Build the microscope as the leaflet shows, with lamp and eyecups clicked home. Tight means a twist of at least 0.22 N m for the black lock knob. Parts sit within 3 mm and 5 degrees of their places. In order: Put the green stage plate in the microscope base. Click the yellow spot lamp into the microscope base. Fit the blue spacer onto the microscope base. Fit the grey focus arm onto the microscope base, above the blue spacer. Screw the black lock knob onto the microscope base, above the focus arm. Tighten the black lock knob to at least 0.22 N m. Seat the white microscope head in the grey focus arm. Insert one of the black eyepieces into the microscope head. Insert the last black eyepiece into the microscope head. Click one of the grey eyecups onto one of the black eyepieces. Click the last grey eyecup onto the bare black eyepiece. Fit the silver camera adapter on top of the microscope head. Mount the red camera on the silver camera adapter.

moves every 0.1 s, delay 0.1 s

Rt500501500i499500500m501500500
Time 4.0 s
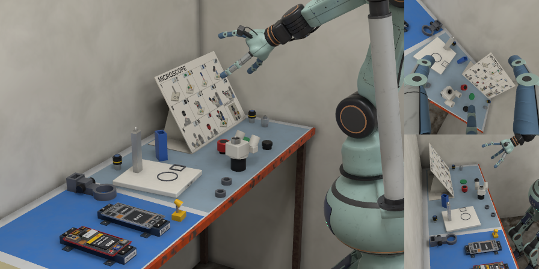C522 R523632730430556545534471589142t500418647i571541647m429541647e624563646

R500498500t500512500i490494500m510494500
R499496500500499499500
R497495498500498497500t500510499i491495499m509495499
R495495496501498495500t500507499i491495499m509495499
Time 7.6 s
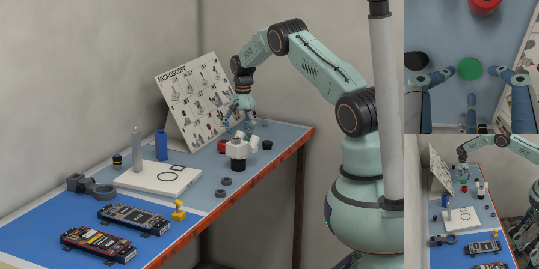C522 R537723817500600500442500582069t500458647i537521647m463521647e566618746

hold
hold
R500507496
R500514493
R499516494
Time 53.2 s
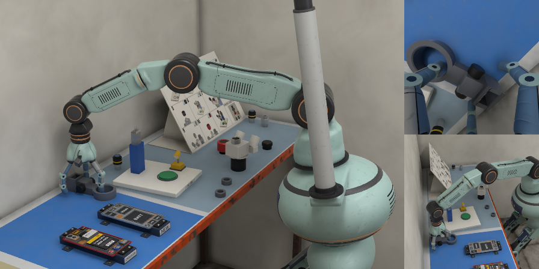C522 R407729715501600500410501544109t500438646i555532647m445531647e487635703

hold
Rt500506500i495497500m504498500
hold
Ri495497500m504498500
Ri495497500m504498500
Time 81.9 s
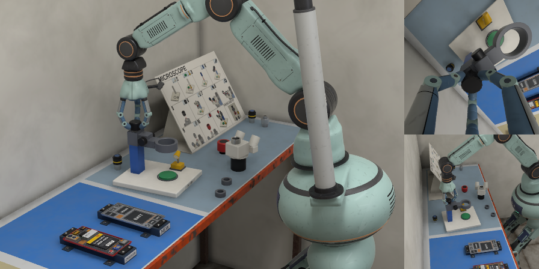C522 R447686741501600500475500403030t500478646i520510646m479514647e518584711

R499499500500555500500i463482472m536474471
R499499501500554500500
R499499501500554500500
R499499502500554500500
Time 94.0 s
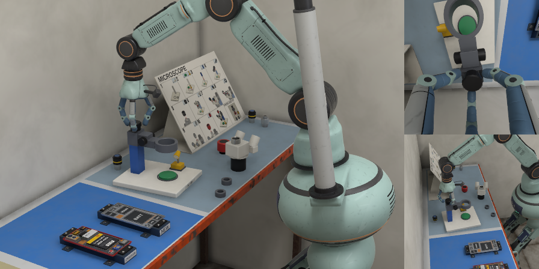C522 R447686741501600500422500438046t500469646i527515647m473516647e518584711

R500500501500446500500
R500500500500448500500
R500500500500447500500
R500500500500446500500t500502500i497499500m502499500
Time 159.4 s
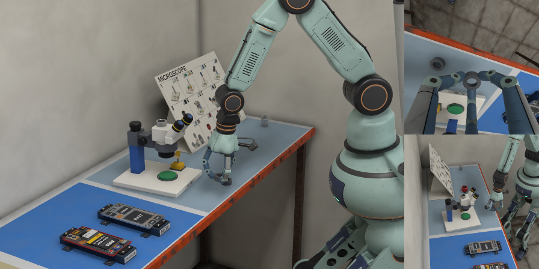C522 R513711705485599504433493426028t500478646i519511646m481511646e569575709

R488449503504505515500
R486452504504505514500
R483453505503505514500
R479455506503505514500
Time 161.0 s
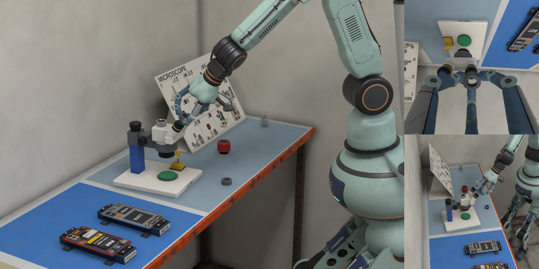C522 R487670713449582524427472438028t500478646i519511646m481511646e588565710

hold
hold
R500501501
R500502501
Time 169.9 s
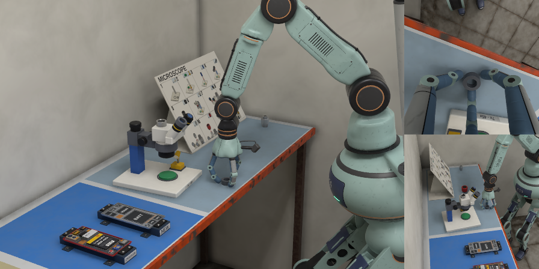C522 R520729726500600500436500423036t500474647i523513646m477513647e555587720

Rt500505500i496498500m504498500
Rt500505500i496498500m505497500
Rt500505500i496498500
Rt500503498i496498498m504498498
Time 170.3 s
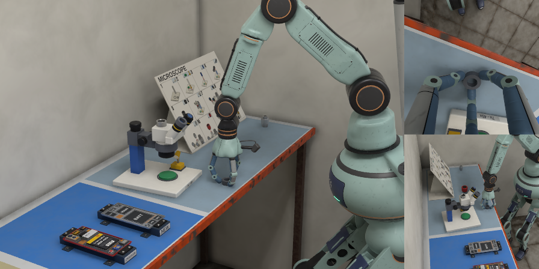C522 R520729726500600500436500423031t500478647i521512647m479512647e555587720

Rt500507497i491495496m509495496
Rt500510495i487492493m514492493
hold
Rt500510496
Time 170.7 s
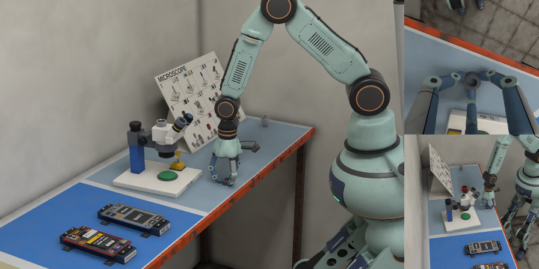C522 R520729726500600500436500423028t500479646i519511646m480511646e555587720

hold
hold
R500492500500500501500
R500481500501500503500
R500467500502500507500
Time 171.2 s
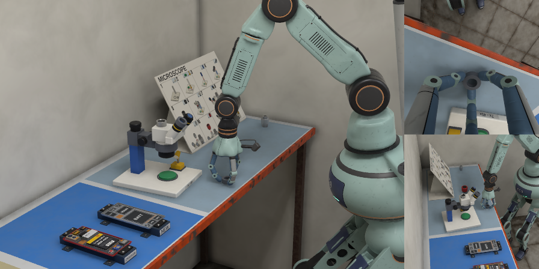C522 R519725726498600501436500423028t500479646i519511646m480511646e558584719

R499457500503500511500
R497451500504500513500
R495449500505500513500
R492450501505500513500
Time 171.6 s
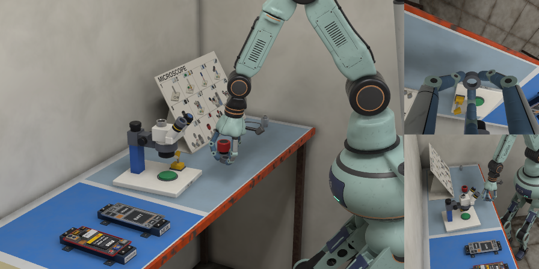C522 R518705726480598507437493423028t500479646i519511646m480511646e577570716

R489450501506500513500
R485451500506500513500
R482453500506500513500
R477455500506500513500
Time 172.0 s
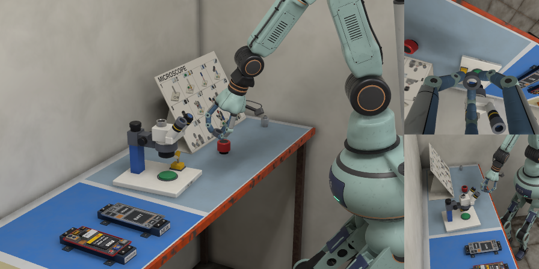C522 R511683727461591515439487421028t500479646i519511646m480511646e595563714

R473460500506500512500
R471471501505500509500
R472481501504501506500
R479493501503501503500
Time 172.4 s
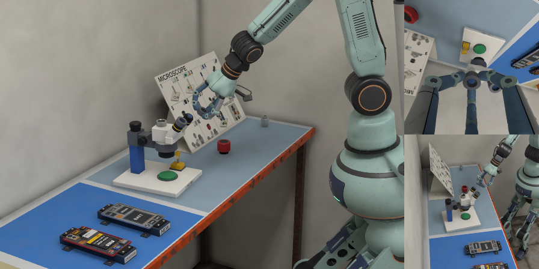C522 R497669727448583523441485421028t500479646i519511646m480511646e598562713

R488502501
R494504501
R498502501
hold
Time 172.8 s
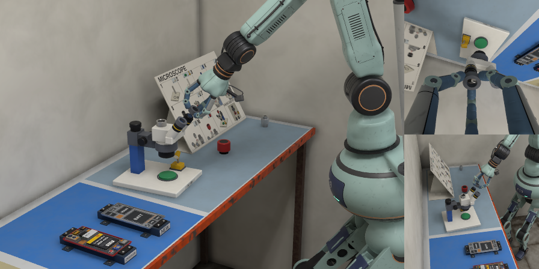C522 R495670728448582523441485421028t500479646i519511646m480511646e594563713

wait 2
R499501501
R498503502
R498505503
R498505503
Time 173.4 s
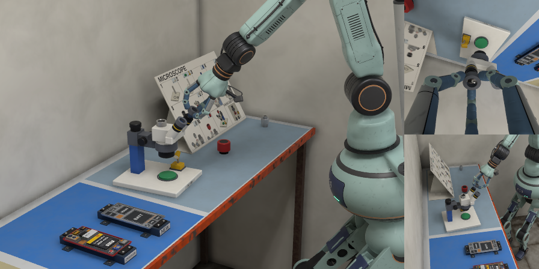C522 R494671728448582523441485421028t500479646i519511646m480511646e593563714

R498504502
R497504501
R497504501
R497504501
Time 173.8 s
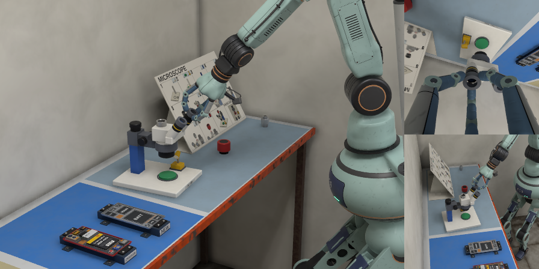C522 R493673729448582523441485421028t500479646i519511646m480511646e591564714

R498504501
R499503501
hold
hold
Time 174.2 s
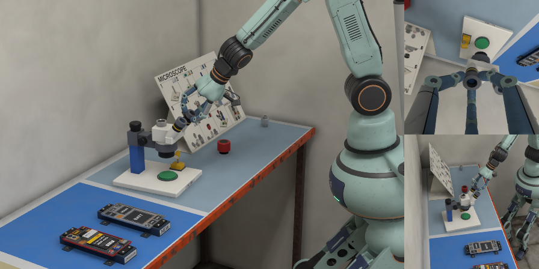C522 R492674729448582523441485421028t500479646i519511646m480511646e590564714

R498504500t500519491i478486487m524487486
R497506500t500531481i465479472m537480471
R496506500t500535476i460476464m541477463
R496507500m541477463
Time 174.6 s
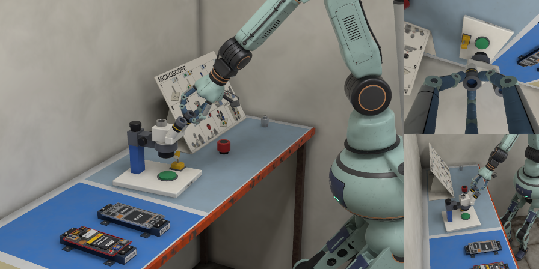C522 R492675730448582524441485421026t500480645i518510645m481511645e589565714

hold
R497506500500500499500
Rt500533478
hold
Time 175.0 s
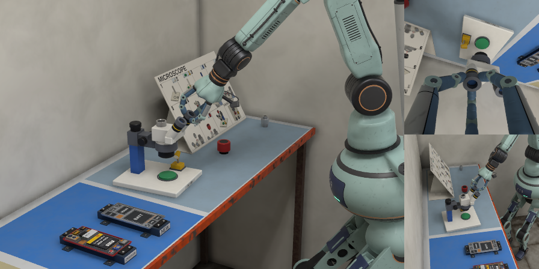C522 R492675729448582524441486421025t500481645i518511644m481511645e588565714

hold
R496508501
R495509501
R495509501
hold
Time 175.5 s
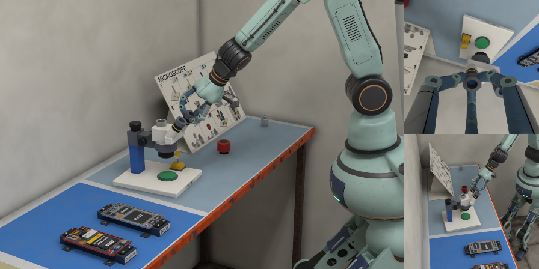C522 R491675729448582524441486421025t500480645i518511644m481511645e588565714

hold
R494510501
R493512501
hold
hold
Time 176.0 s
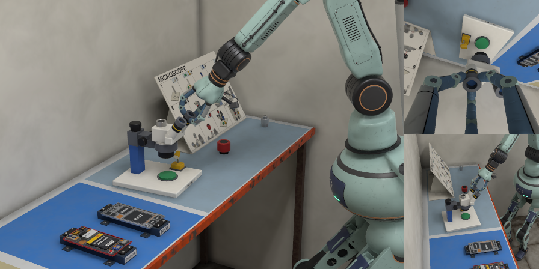C522 R491676729448582524441486421025t500480645i517511644m481510644e587565714

hold
R498506500
R501501500
R501500500
R502499499500500500500
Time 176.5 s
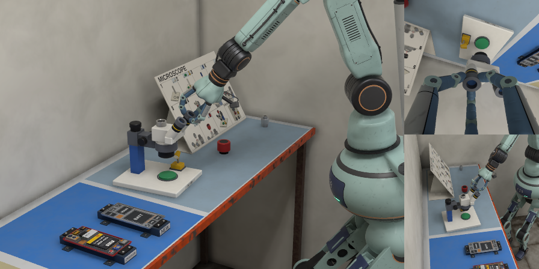C522 R491675729448582524441486421025t500480645i517511644m481510645e588565714

R502499499
R502499499
R501499500t500534477i460477464m541477464
hold
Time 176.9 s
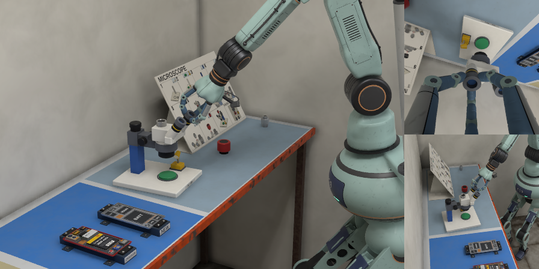C522 R492675729448582524441486421025t500480645i518511644m481510645e589565713

hold
hold
R500501500
R499502501t500527485i468480476m534482476
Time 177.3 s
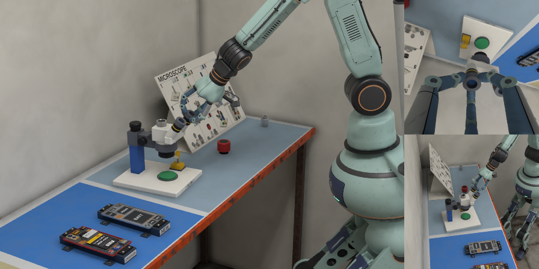C522 R492675729448582524441486421025t500480645i517512644m480510645e589565714

R499502501t500510496i488492494m513493494
Rt500499500i501500500m500501500
Rt500497500i502501500m498501500
Rt500495500i504502500m497502500
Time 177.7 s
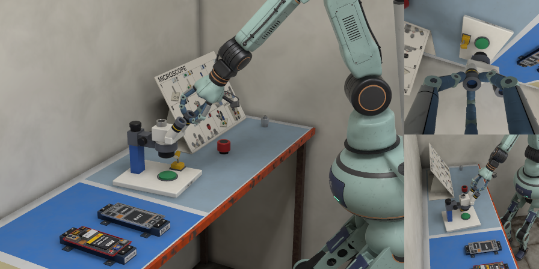C522 R492675729448582524441486421030t500478645i518513645m478511646e589565714

Rt500491501i508503501m495504501
Ri508503501m494505500
Rt500495501i506501501m496503501
hold
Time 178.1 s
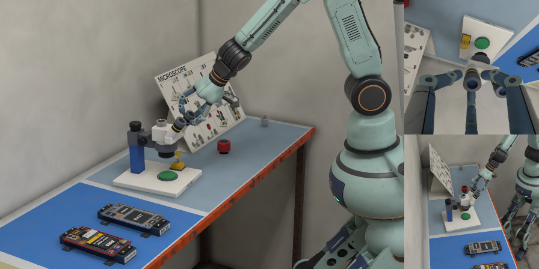C522 R492675729448582524441486421045t500470646i526516646m473515646e589565714

Ri501500501
Rt500499500m501500500
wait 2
R505493497
R510485496i498499500m501499500
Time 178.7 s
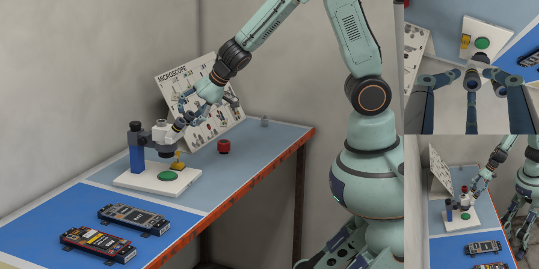C522 R492674729448582524441486421048t500468646i528516647m472516647e590564713

R513482497502500499500i499500500
R513486502504500498500
R516493515506499496500i501500500
R519501528507499494500
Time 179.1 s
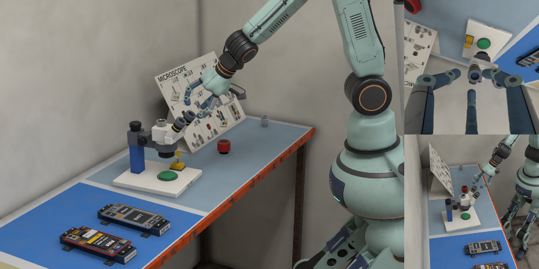C522 R499668731450582528441492420046t500468646i527516647m473515647e598562713

R521507539507500494500
R522511545507500493500
R522513547506500492500
R521515546506500492500
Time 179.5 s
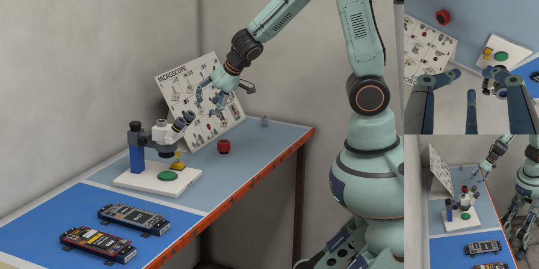C522 R509672750459584535442506419047t500468646i527515647m473515647e598562715

R521515548505500492500
R521515548504499492500
R521516547504500492500
R521516547504500492500
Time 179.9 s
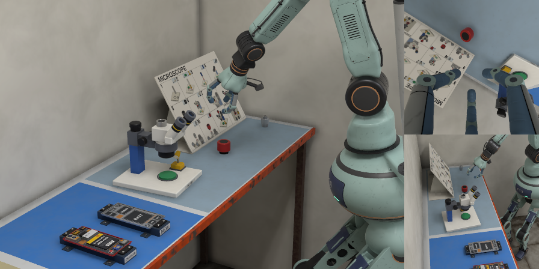C522 R519680771469586540444517419047t500468646i527515647m473515647e593563719

R521515546504500492500
R521516546503500491500
R521516547503500491500
R521516547502500491500
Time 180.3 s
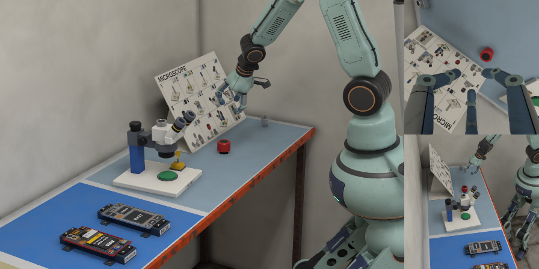C522 R528687791480588543447528420047t500468646i527515647m473515647e586567728

R521516546502500491500
R522517547502500491500
R522516546502500491500
R522516546501500491500
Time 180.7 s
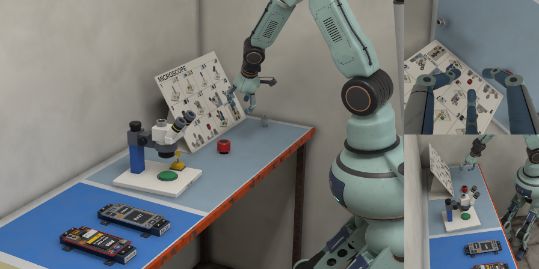C522 R539695812492589545452536420047t500468646i527515647m473515647e580572740

R521517546501500490500
R521518546501500490500
R522518546500501490500
R522518545500501490500
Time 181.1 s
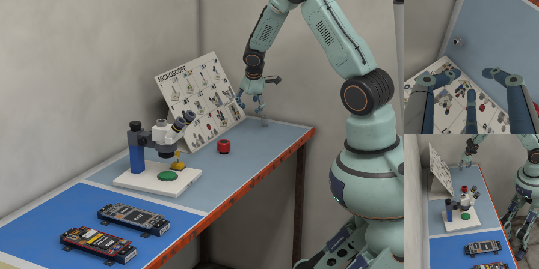C522 R550704834507590544458543420047t500468646i527515647m473515647e576581755

R520519541499500490500
R517518535499500490500
R511515524499501493500
R506511513499501496500
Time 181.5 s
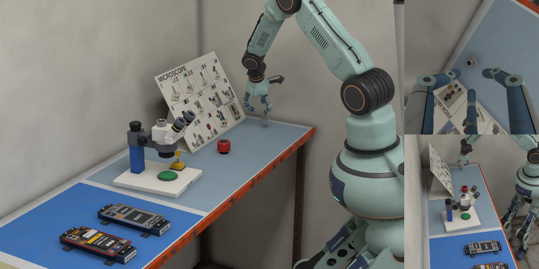C522 R557711847517589542463545419047t500468646i527515647m473515647e574591767

R502506506
R501503502
hold
hold
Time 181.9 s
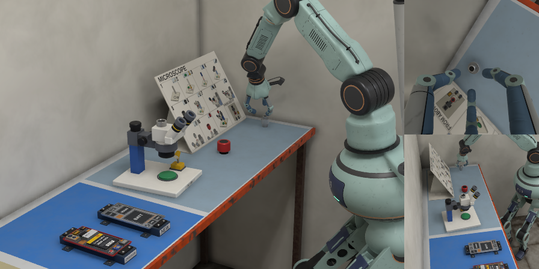C522 R558712848519589541463545419047t500468646i527515647m473515647e573593769

hold
hold
R503506500500500499500
R506513501
R507521505
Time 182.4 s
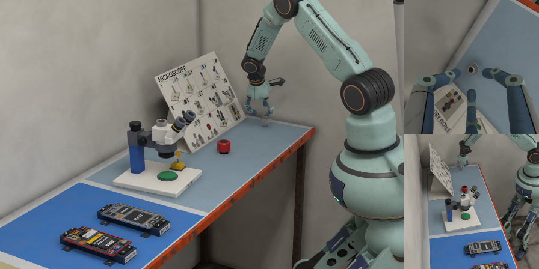C522 R559715848519589541464546419047t500468646i527515647m473515647e573595770

R507525509
R505521509
R504514507
R502507503
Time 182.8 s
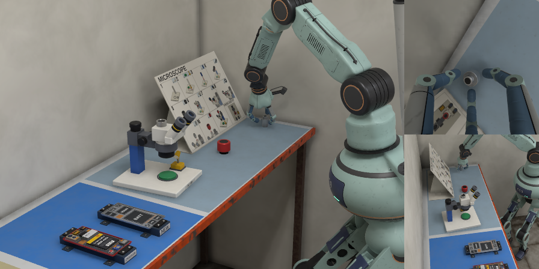C522 R561724852520589541464546419047t500468646i527515647m473515647e572601775

R500502501
hold
R500500500t500504500i495498500m504498500
hold
Rt500504500i495498500m504498500
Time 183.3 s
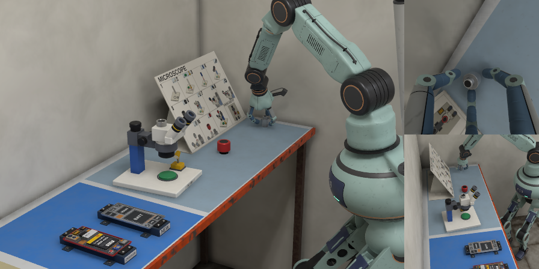C522 R561724852519589541464546419042t500470646i525515647m475514647e572601775

Rt500504500i495497500m504498500
Rt500504500i496497500m504498500
Rt500504500i495497500m504497500
Rt500504500i495497500m505497500
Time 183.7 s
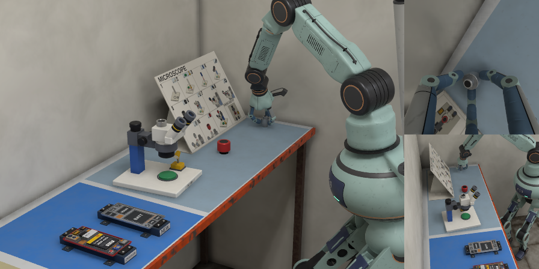C522 R561724852519589541464546419032t500475646i520512647m479512647e572601775

Rt500504501i499500500m501500500
Rt500503499i495497498m505498498
Rt500509496i487493493m513493493
Rt500514492i480488488m520488488
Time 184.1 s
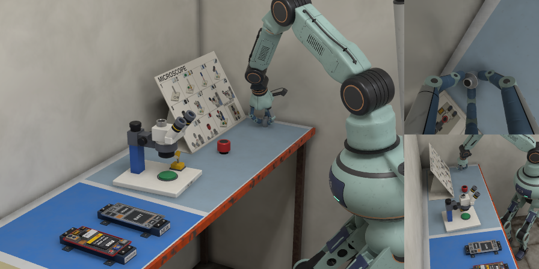C522 R561724852519589541464546419028t500477647i519511647m481511647e572601775

Rt500515493i479489488m521489488
Rt500513494
hold
hold
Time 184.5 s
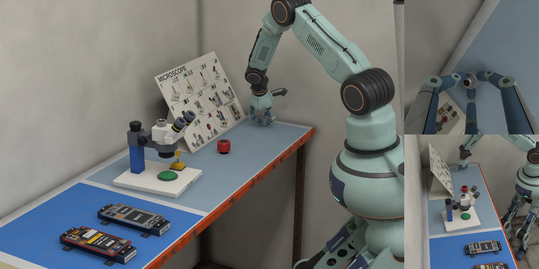C522 R561724852519589541464546419024t500480645i517509646m482510646e572601775

R499492499500499501500
R497484497500498502500
R489478489501494503500
R480475480501490504500
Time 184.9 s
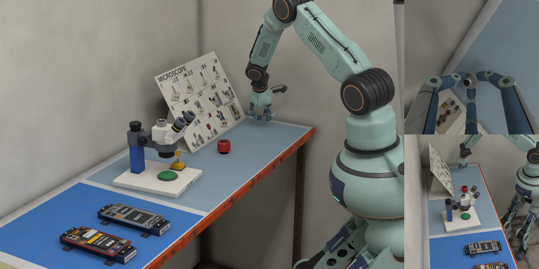C522 R559718850515589543466545417024t500480645i517509646m482510646e573596772

R472475472501487504500
R467476467500486504500
R465478464500486504500
R466480464500486503500
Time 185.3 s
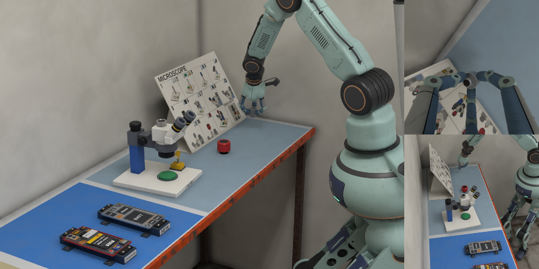C522 R545708837501589545481545413024t500480645i517509646m482510646e573586759

R465480462500486502500
R466481462500486502500i479491489m521491489
R467482462501486502500
R467482461501486502500
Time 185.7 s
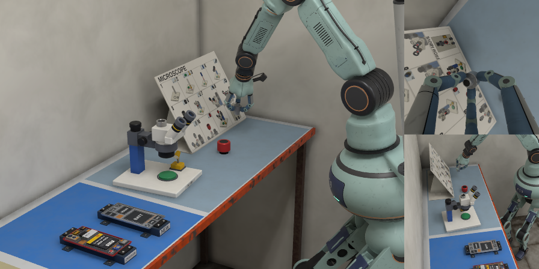C522 R529699820488588545499546411024t500480645i517510646m482510646e574579747

R468483461501486501500
R468483460501486501500
R468482460501486501500
R469482460501486501500
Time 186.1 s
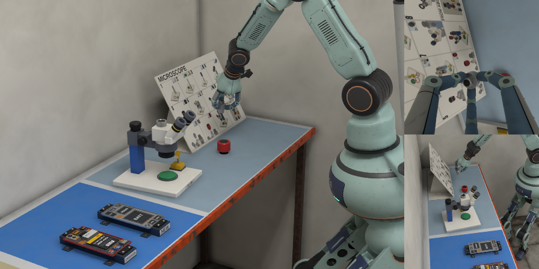C522 R515691803477587544517548414024t500480645i517510646m482510646e576574736

R469483458502486501500
R470483458502486500500
R471483459502486500500
R471483459502486500500
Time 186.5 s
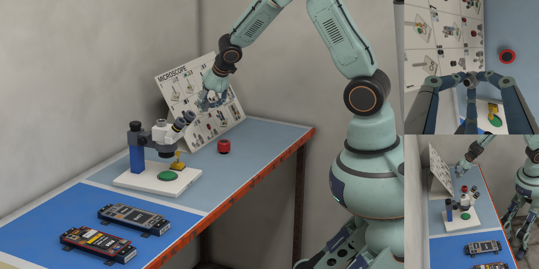C522 R501683784468586541535551421024t500480645i517510646m482510646e578571728

R471483458502485500500
R472483457502485500500
R473483457503485500500
R473483457503485499500
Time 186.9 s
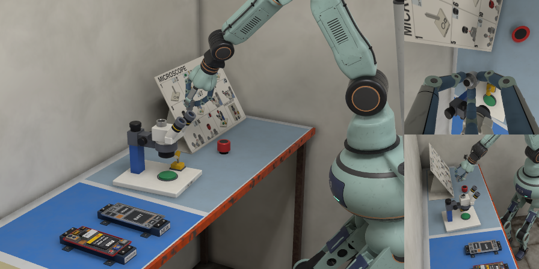C522 R488675765460584536552554433024t500480645i517510646m482510646e579569722

R474484455502485499500
R475484454502484499500
R476485454503483498500
R478487454502484498500
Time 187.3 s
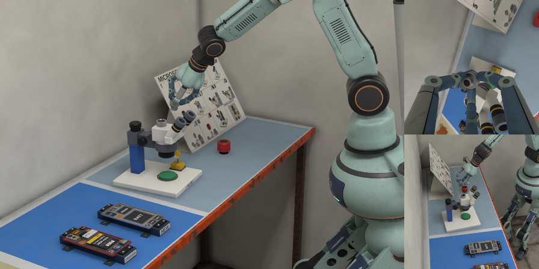C522 R477668745454584530567555450024t500480645i517510646m482510646e578570717

R482492460501485497500
R486497467500487497500
R492503481499491498500i478492489m522492489
R496507492499495498500
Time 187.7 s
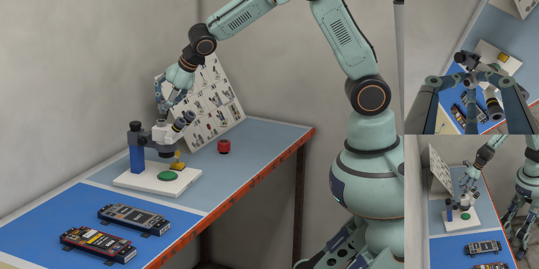C522 R470667731453586522578552464024t500480645i517510646m482510646e576571714

R499506498
R500503499
Rt500511495i479490488m521490489
R500501500
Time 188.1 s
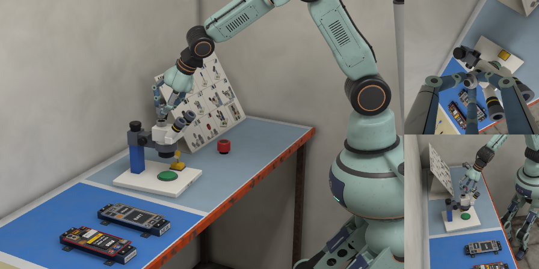C522 R470669730454586521579551465024t500480645i516511646m483511646e575572714

hold
hold
hold
R500500502498500499500
R500502504496500498500
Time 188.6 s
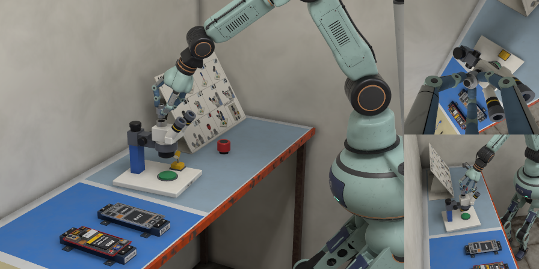C522 R470669730454587520579550464024t500480645i516511646m483511646e575572715

R499503505495500498500
R499503502
R500504500
R501505500
